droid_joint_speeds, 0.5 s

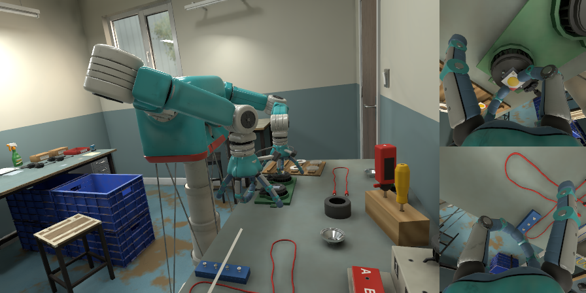R joints 76 98 -95 131 -93 65 -27, 310 -404 151, -1 -1 -100, -27 -96 1, 0, tips 0 -6 110, 86 0 116, 0 5 110, -86 0 116. L joints 65 28 -78 103 -110 88 -8, 352 76 56, -6 5 -100, -9 -99 -5, 23, tips 0 19 112, 86 0 116, 0 -17 112, -87 0 115. Torso joints 514. Base. Camera 462 -1033 453, -31 93 -23, 95 28 -13

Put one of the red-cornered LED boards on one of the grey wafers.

[0.00, 0.00, 0.00, 0.00, 0.00, 0.00, 0.00, 1.00, 0.000, 0.000, 0.000, 0.000, 0.000, 0.000, 0.000, 0.000, 0.000, 0.000, 0.000, 0.000, 0.00, -0.03, -0.01, -0.06, -0.01, -0.02, -0.02, 0.94, 0.000, 0.000, 0.000, 0.000, 0.000, 0.000, 0.000, 0.000, 0.000, 0.000, 0.000, 0.000, 0.000, 0.000, 0.000, 0.000]
